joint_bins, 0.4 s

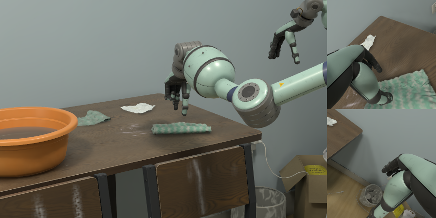R joints 70 8 -53 86 31 -99 53, 637 3 937, 0 0 -100, 100 0 0, 96, tips 15 -12 123, 21 106 124, 4 106 125, -13 107 122. L joints 47 42 -25 75 52 -72 -4, 669 396 815, -1 0 -100, -98 20 1, 33, tips 15 -14 124, 15 -80 125, 6 -43 74, -10 -40 66. Torso joints 304. Camera -670 1289 1261, 82 -51 -27, -53 -85 -1

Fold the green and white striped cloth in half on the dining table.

128 128 128 128 128 128 128 255 128 128 128 128 128 128 128 128 128 128 128 128 112 156 145 179 145 104 146 90 128 128 128 128 128 128 128 128 128 128 128 128 128
